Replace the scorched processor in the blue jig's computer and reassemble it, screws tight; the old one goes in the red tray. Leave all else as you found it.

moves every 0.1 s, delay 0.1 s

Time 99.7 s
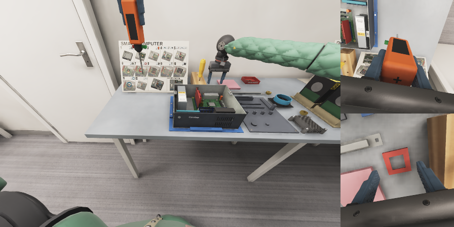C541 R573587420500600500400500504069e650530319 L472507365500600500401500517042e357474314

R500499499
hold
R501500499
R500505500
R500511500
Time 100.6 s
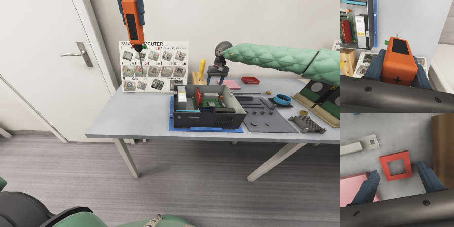C541 R573595421500600500400500504069e650534320 L472507365500600500401500517042e358474314

hold
R500499499
R500498499500500500481
hold
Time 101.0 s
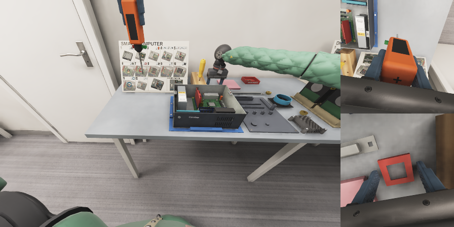C541 R573597421500600500400500504069e650535320 L472507365500600500401500517042e357474314

hold
hold
hold
R500495499
R500492499
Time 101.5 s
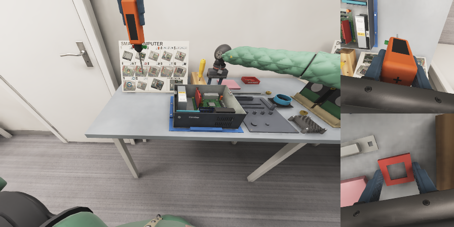C541 R573597421500600500400500504053e650535320 L472507365500600500401500517042e357474314

R500490499
R500490499
hold
hold
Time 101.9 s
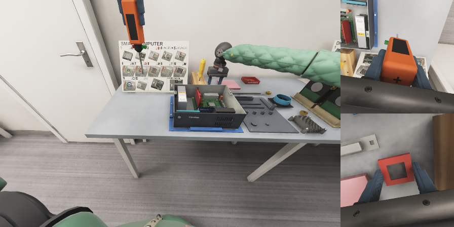C541 R573594421500600500400500504053e650533320 L472507365500600500401500517042e357474314

hold
R501498498
R501497498
R500492499
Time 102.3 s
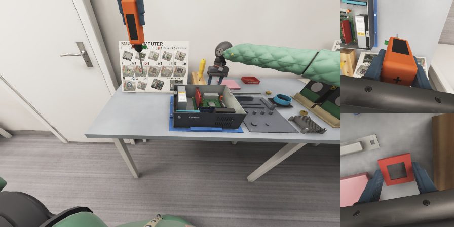C541 R573594421500600500400500504053e650533320 L472507365500600500401500517042e357474314

R500485499
R500472499e494489503
R500461498e494485502
R499451495e494481501
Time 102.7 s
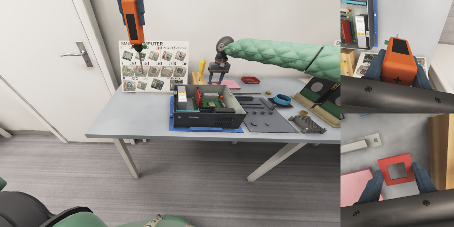C541 R573586421500600500400500504053e649531319 L472507365500600500401500517042e357474314

R497449490e495481499
R493454479
R490466467
R488481457
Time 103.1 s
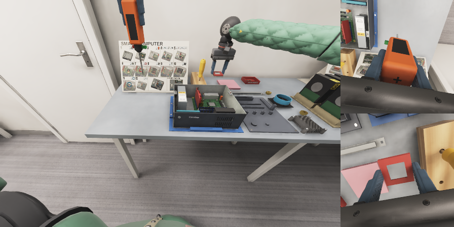C541 R570566413500600500400500504053e651520315 L472507365500600500401500517042e358474314

R485493451e512497487
R484503448e513500487
R483508449e512504489
R484513450e512508490
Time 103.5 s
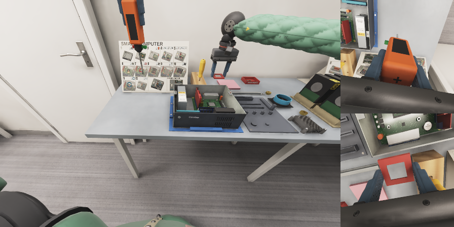C541 R565565396500600500400500504053e656519310 L472507365500600500401500517042e357474314

R484519451e510509492
R487527457e508512495
R489535464e506515498
R492541474
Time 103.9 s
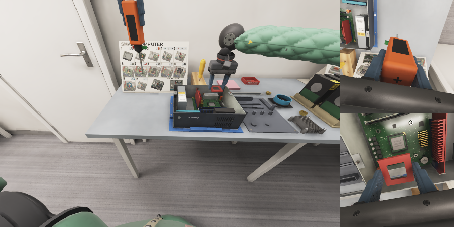C541 R558575377500600500400500504053e661521305 L472508365500600500401500517042e358474314

R495540485
R498531493
R500519497
R500507499
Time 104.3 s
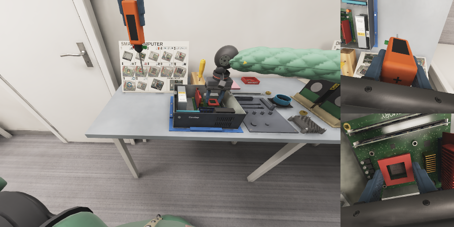C541 R556590372500600500400500504053e663528304 L472508365500600500401500517042e357474314

hold
hold
hold
R500501499
R500503499
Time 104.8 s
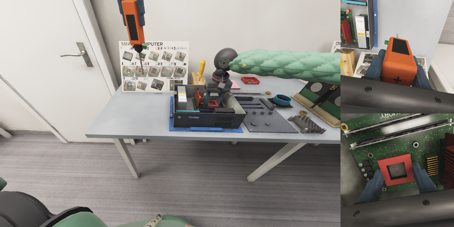C541 R556591372500600500400500504053e663530305 L472507365500600500401500517042e358474314

R500503499
R500502499
R500502499
R500502499
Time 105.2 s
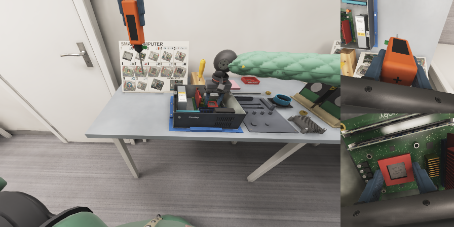C541 R556593372500600500400500504053e663531305 L472508365500600500401500517042e358474314

hold
hold
R500499499500500500516
hold
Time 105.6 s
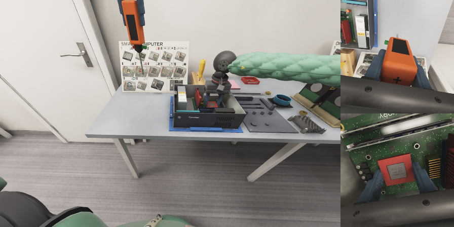C541 R556593372500600500400500504053e663531305 L472508365500600500401500517042e358474314

hold
hold
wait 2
R500492499e497495502
R500484499
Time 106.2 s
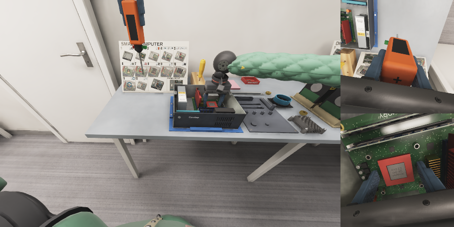C541 R556593372500600500400500504069e663530305 L472507365500600500401500517042e358474314

R500470499
R501459499
R505449498
R511450495e502480490
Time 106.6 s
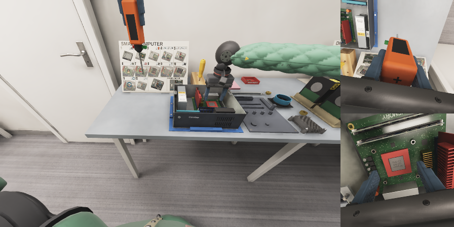C541 R556583372500600500400500504069e663525304 L472507365500600500401500517042e358474314

R524457490
R536470486
R546486482
R550498481e527513463
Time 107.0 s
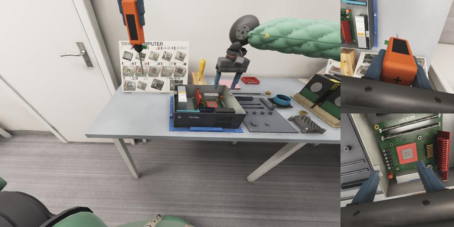C541 R568565368500600500400500504069e671521291 L472507365500600500401500517042e358474314

R552507481e527515460
R551510481500500500497e526517458
R552511480e524519457
R550510481
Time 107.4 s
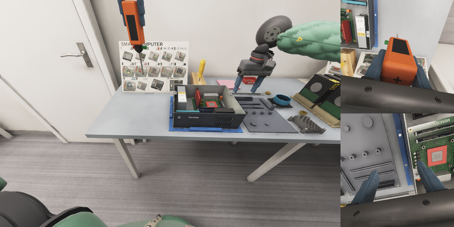C541 R589568360499600500400499504068e682527271 L472507365500600500401500517042e357474315

R550511481500500499500
R550511481
R551511481
R550510481e512514458
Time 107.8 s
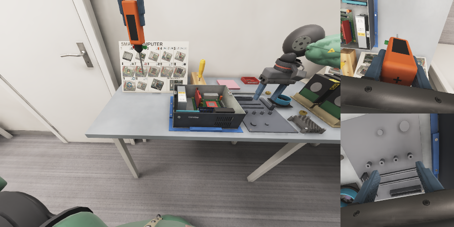C541 R610573352500600500400500504066e689536252 L472507365500600500401500517042e357474315

R551511481
R549509482
R550511481
R549510482
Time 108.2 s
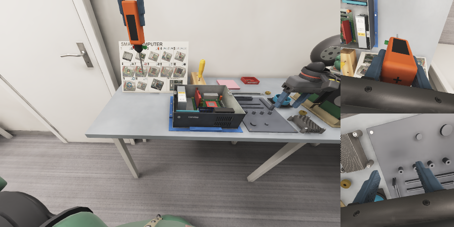C541 R631578344499600500400499504066e693543234 L472507365500600500401500517042e357474315

R548510482
R541508484
R530505488
R518503492
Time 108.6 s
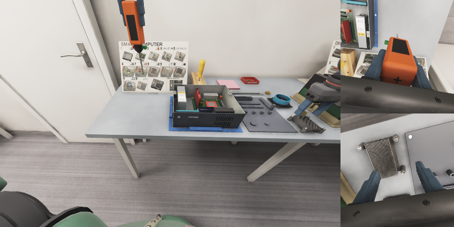C541 R650583338500600500400500504066e694548220 L471507365500600500401500517042e357474315

R508500496
hold
hold
hold
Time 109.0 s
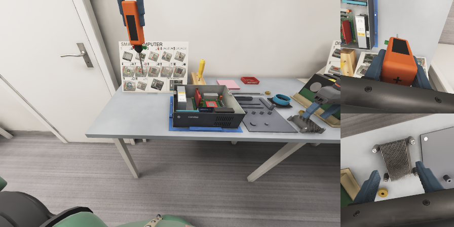C541 R653584336500600500400500504066e694549218 L471507366500600500401500517042e357474315

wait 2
R498498500
hold
R498498499
hold
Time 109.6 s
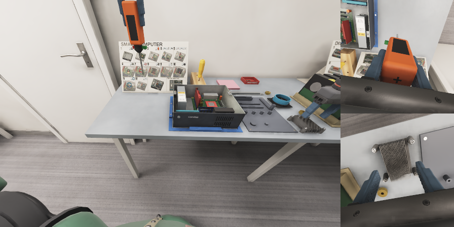C541 R653584336500600500400500504066e694549219 L471507366500600500401500517042e357474315

hold
R499502498
R499507496
R499514496
R499519496
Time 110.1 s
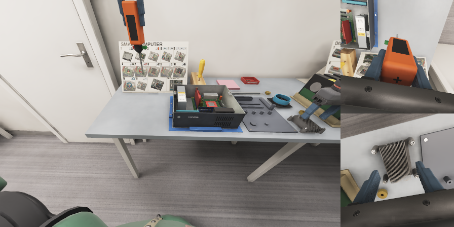C541 R653586336500600500400500504066e694550217 L471507366500600500401500517042e357474315

R499518498
R499513499
R499507499
R499503499
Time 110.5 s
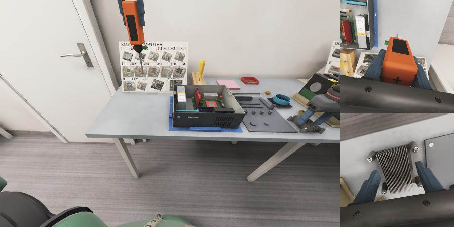C541 R653593335500600500400500504066e694550216 L471507366500600500401500517042e357474315

hold
hold
R500498499500501500476
hold
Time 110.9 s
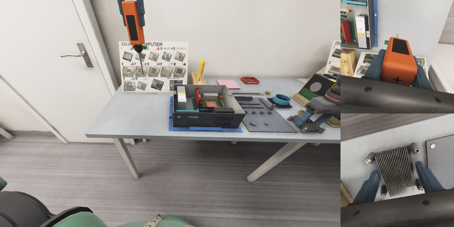C541 R653594335500600500400500504066e694551216 L471507366500600500401500517042e357474315

hold
hold
R499497500
R499494500500500500494
R499491499
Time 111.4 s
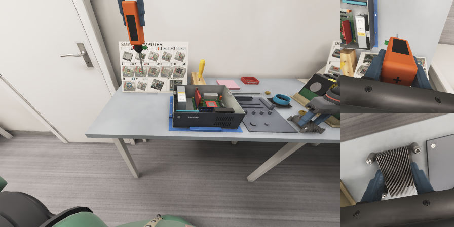C541 R653594335500600500400500505047e694551216 L471507366500600500401500517042e357474315

R498489499
R498489499
R499492499
R500495499
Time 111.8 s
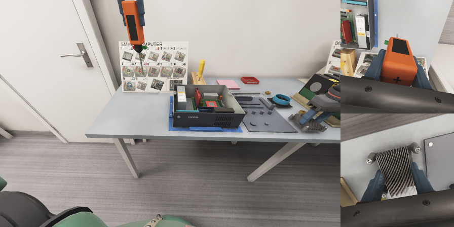C541 R653591335500600500400500505047e694550217 L471507365500600500401500517042e357474315

hold
hold
R497491500
R495484501
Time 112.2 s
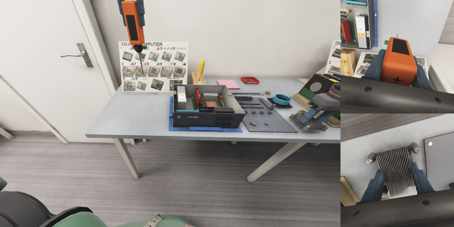C541 R653591335500600500400500505047e694550216 L471507365500600500401500517042e357474315

R485474504
R474468508e499486525
R461469513
R454474517
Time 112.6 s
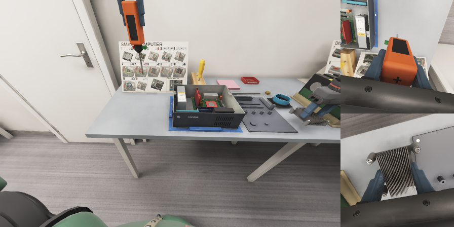C541 R647582337500600500400500505047e693548222 L471507366500600500401500517042e357474315

R449481518
R447484518e493482548
R448486518e492481546
R447485518e489480549
